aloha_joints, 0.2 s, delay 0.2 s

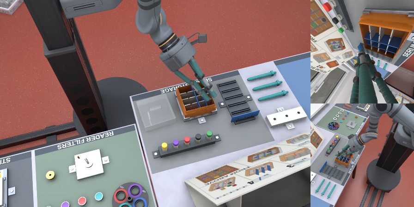R joints -18 108 62 122 -20 -61 103, 346 -418 91, 47 -59 -66, -42 51 -75, 14. Torso joints 778. Camera 88 -939 924, 8 54 -84, 97 -24 -6
[-0.306, 1.883, 1.083, 2.124, -0.354, -1.060, 1.789, 0.11, 0.778]

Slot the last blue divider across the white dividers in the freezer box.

[0.187, 1.528, 1.128, 1.863, -1.190, -0.968, 2.026, 0.11, 0.778]
